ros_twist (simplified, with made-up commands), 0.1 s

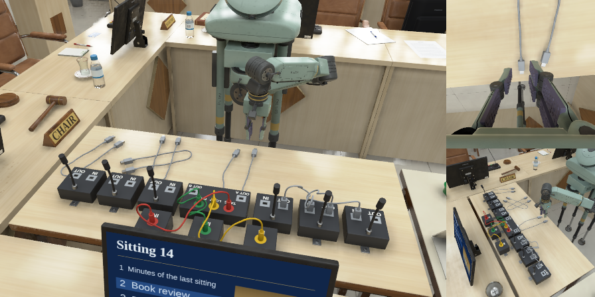R 597 84 115, -7 0 -100, -11 -99 1, 29. Base. Camera 1649 161 827, -79 -14 -60, -19 98 1

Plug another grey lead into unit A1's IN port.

twist: {linear: {x: -0.080, y: 0.005, z: -0.012}, angular: {x: -0.05, y: 0.08, z: 0.17}}
gripper: {position: 0.029}
cmd_vel: {linear: {x: 0.000, y: 0.000}, angular: {z: 0.00}}
